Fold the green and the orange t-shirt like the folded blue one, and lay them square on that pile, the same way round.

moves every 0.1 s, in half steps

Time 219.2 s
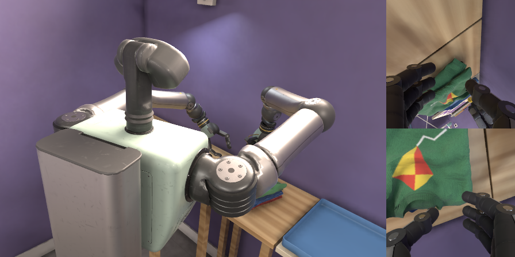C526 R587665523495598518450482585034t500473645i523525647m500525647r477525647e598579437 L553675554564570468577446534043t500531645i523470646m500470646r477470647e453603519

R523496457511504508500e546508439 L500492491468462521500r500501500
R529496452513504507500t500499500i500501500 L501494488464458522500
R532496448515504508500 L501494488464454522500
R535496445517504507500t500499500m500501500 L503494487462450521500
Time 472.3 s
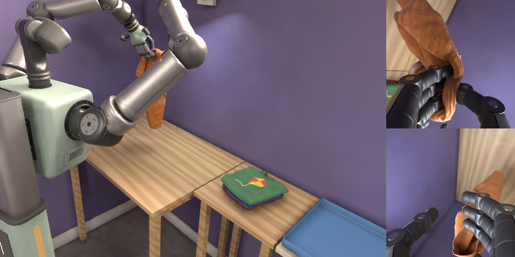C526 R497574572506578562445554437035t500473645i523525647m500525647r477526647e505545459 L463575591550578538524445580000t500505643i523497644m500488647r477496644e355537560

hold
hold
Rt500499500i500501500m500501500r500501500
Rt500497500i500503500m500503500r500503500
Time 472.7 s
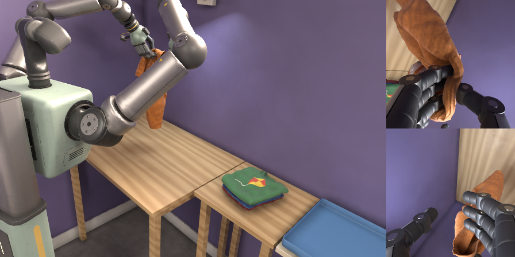C526 R497574572506578562445554437039t500471645i523528647m500528647r477528647e505545459 L463575591550578538524445580000t500505643i523497644m500488647r477496644e355537560

hold
hold
hold
hold
Rt500499500i500501500m500501500r500501500
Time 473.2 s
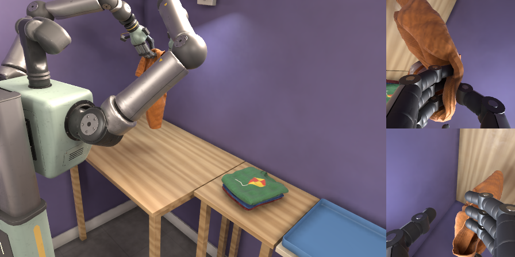C526 R497574572506578562445554437043t500469645i523530647m500530647r477530647e505545459 L463575591550578538524445580000t500505643i523497644m500488647r477496644e355537560

Rt500497500i500503500m500503500r500503500
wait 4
Rt500498500i500501500m500501500r500501500
R503498496501498502500i500502500m500502500r500502500
R510496493500498504500i500501500m500501500r500501500 L496496497500502500500
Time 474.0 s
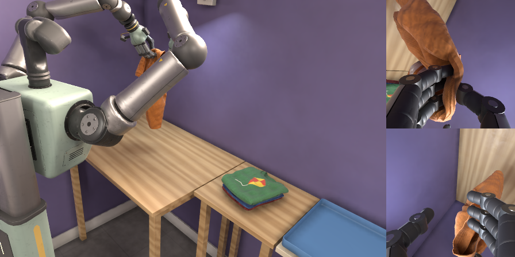C526 R497574572505578562445554437048t500466645i523532647m500532647r477532647e505545459 L463575591550578538524445580000t500505643i523497644m500488647r477496644e355537560

R519496488497498508500t500497500i500503500m500503500r500502500 L497496499501502502500
R525494483496498511500t500498500i500501500m500501500 L497494499503502505500
R532492479498496514500t500497500i500503500m500503500r500503500 L497494499503502505500e514488479
R537492479499496516500t500499500i500501500m500501500r500501500 L498492496501502506500e514486475
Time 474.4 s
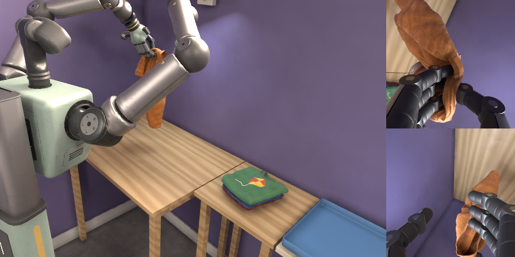C526 R503574569497579561442548434052t500464645i523534647m500534647r477534647e508547457 L463574591548579538527445579000t500505643i523497644m500488647r477496644e356535557

R534494479497496517500t500497500i500504500m500504500r500503500 L498492496502502508500
R532494479497494517500t500498500i500501500m500501500r500501500 L497490499504502509500
R526494485497494517500t500496500i500504500m500504500r500504500e502502499 L497492499504504509500
R518496487499496516500t500498500i500501500m500501500r500501500e499498498 L496490500504504507500e518492478
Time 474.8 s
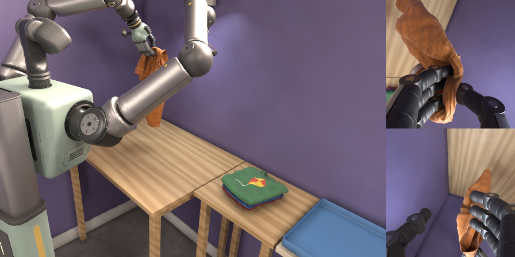C526 R510573565484579559439539431057t500462645i523536647m500536647r477536647e509549456 L463573590543581539532445577000t500505643i523497644m500488647r477496644e360533553

R507498487500498513500t500497500i500503500m500503500r500503500 L496492500504502507500e519492475
R503502487500498513500i500501500m500501500 L495492498504502507500
R501510488501500515500t500498500i500502500m500502500r500503500 L499490498502502508500
R501516488502500517500r500502500 L500492500502502508500
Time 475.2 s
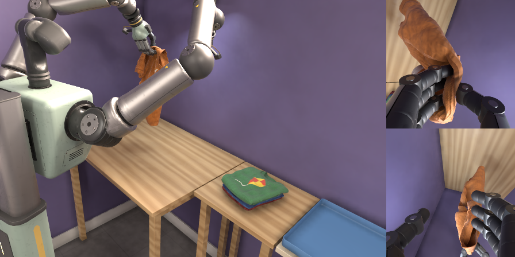C526 R512574563474577559436532430061t500460645i523538647m500538647r477539647e511551454 L463571591539583540536446576000t500505643i523497644m500488647r477496644e364532548

R498520487502500517500t500498500i500502500m500502500 L499494498503502505500e517494480
R496522487503500519500r500501500 L496496500503502505500
R490522485503502519500i500502500m500502500r500501500 L493494499
R490526485503502519500t500498500 L495496498501500502500
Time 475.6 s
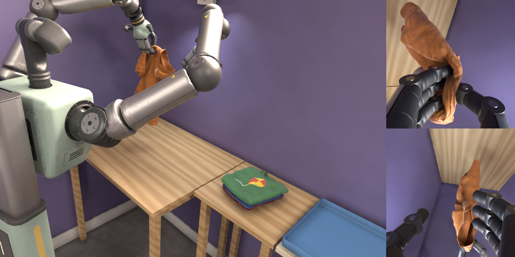C526 R512579560465571560431524431064t500458645i523540647m500540647r477540647e516559450 L463570591536584541540447575000t500505643i523497644m500488647r477496644e366531545

R490528485504502518500r500501500
R492530484504502518500i500501500m500501500r500502500
R490528485504502518500 L497498499
R489528487504502518500t500499500i500501500m500501500
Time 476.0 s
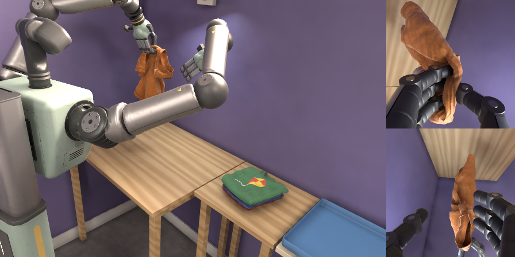C526 R511585557457564563427516433066t500457645i523541647m500541647r477541647e521569444 L464570591536584541540447575000t500505643i523497644m500488647r477496644e367531544

R490524489505502515500i500501500m500501500
R492522488504502512500t500499500i500502500m500502500r500501500
R492518488503502510500t500499500
R491516491503502510500t500498500r500501500
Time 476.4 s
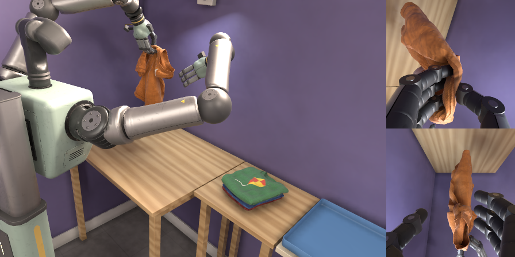C526 R509590555452558565425511435068t500457645i523542647m500542647r477542647e524578438 L464570591536584541540447575000t500505643i523497644m500488647r477496644e367531544

R493510495502502508500
R496506496t500499500
hold
hold
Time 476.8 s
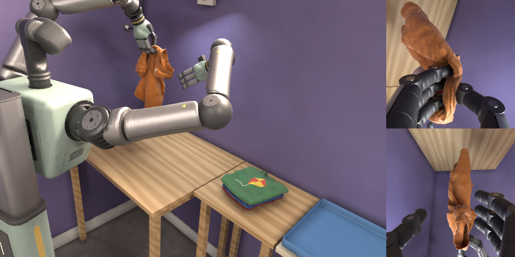C526 R509592554450556566424509436069t500456645i523543647m500543647r477542647e524580436 L464570591536584541540447575000t500505643i523497644m500488647r477496644e367531544

R496498500
hold
hold
hold
R496498497
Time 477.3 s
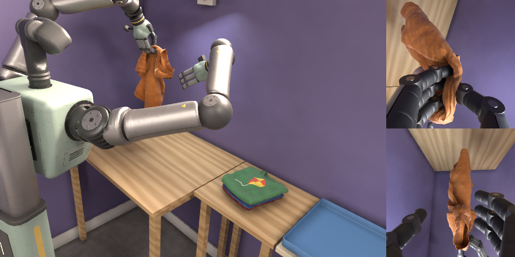C526 R509592554450556566424509436069t500456645i523543647m500543647r477542647e524580437 L464570591536584541540447575000t500505643i523497644m500488647r477496644e367531544

hold
R496498497
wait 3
L496498500500502500500
L497498499503504501500
L497498499504504503500
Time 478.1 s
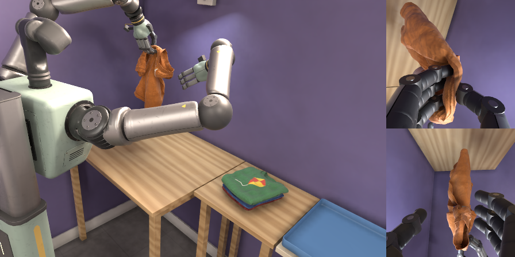C526 R509592554450556566424509436069t500456645i523543647m500543647r477542647e524580436 L464570591536584541541446574000t500505643i523497644m500488647r477496644e367531544

L499498498504506504500
L500498500505508506500
L500498500508510507500
R497498499 L500496500509512509500
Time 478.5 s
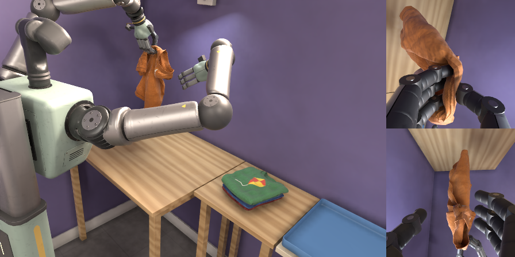C526 R509592554450556566424509436069t500456645i523543647m500543647r477542647e524580436 L464570591535584542548446569000t500505643i523497644m500488647r477496644e368530542

L501496502509514509500
L501496502512516510500
L501496502513516512500i500501499
L503496501513518513500
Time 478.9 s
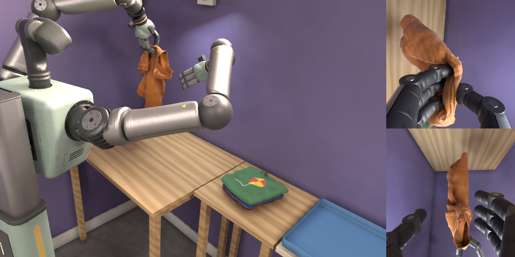C526 R509592554450556566424509436069t500456645i523543647m500543647r477542647e524580436 L465570592533583545560445558000t500505643i523497644m500488647r477496644e371530540

L504498503516520514500
L504498503516520514500
L503496501515520517500
L503496501517522516500r500501500
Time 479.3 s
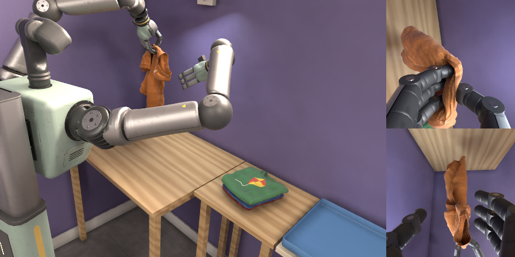C526 R509592554450556566424509436069t500456645i523543647m500543647r477542647e524580436 L467570593530582550574447542000t500505643i523497644m500487647r477496644e374530535

L505496502517524516500
L502498504518524518500
L504496503518524518500e515506495
L504496503518526518500
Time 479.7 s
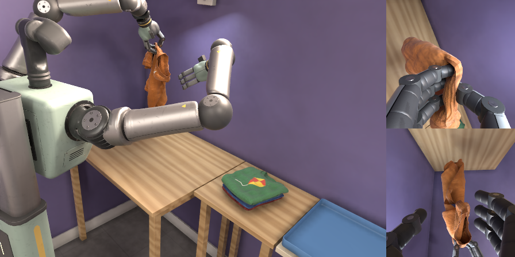C526 R509592554450556566424509436069t500456645i523543647m500543647r477542647e524580436 L469569594529579555586454521000t500505643i523497644m500487647r477497644e376530533

L504498503518524518500e513506498
L504498503518524518500
L504496503517524516500e511506499
L504496503517524516500
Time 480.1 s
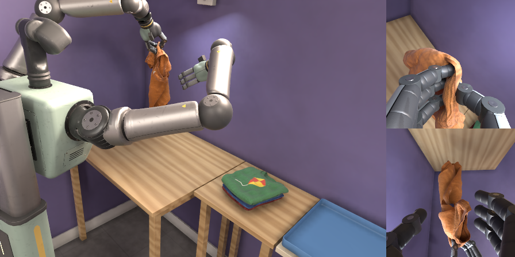C526 R509592554450556566424509436069t500456645i523543647m500543647r477542647e524580436 L470569595529575559594465498000t500505643i523497644m500487647r477497644e377530532

L504498503517522516500e510506506
L503498501517522516500
L503498501514520515500
L501498502513518513500e505506502
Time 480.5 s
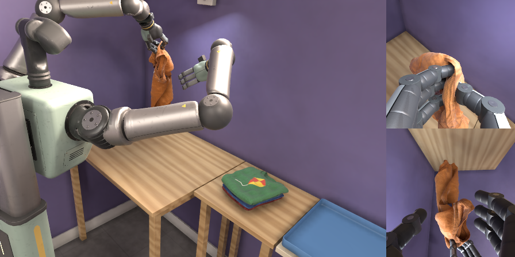C526 R509592554450556566424509436069t500456645i523543647m500543647r477542647e524580436 L472569595530572563595479479000t500505643i523497644m500487647r477497644e377530532

L501496502513518512500
L502498504512516510500e506506508
L501496502512514510500
L500498500509512509500
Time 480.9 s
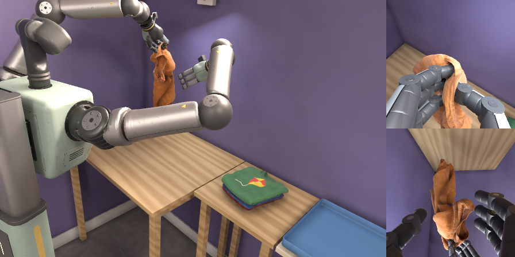C526 R509592554450556566424509436069t500456645i523543647m500543647r477542647e524580436 L473569596532569565594489466000t500505643i523497644m500487647r477497644e377531533

L500498500508510507500e505504506
L498498501505508506500
L498498501504508504500e505506511
L497498499504506503500
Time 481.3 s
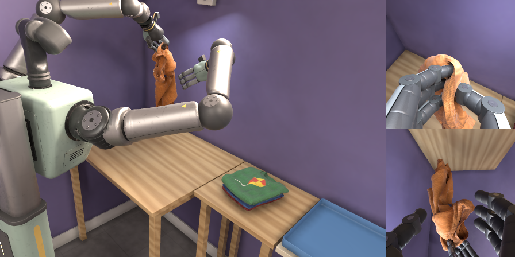C526 R509592554450556566424509436069t500456645i523543647m500543647r477542647e524580436 L474568597533567566591496459000t500505643i523497644m500487647r477497644e377531535

L496498500
L496498500501500502500
hold
L496498497
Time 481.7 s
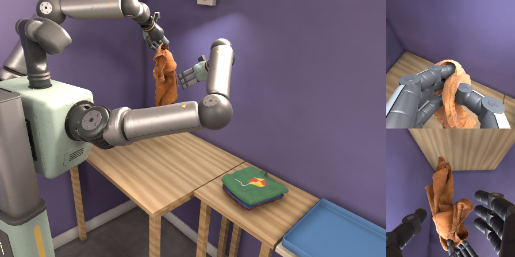C526 R509592554450556566424509436069t500456645i523543647m500543647r477542647e524580436 L474568597532567567591497458000t500505643i523498644m500487647r477497644e377531535

hold
hold
hold
hold
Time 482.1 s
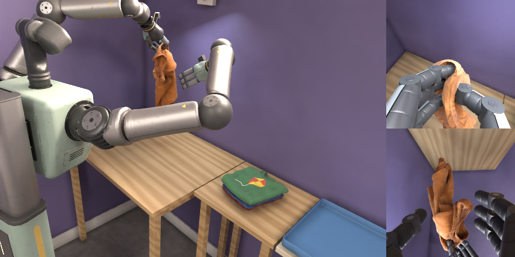C526 R509592554450556566424509436069t500456645i523543647m500543647r477542647e524580436 L474568597532567567591497458000t500505643i523498644m500487647r477497644e377531535

hold
hold
hold
hold
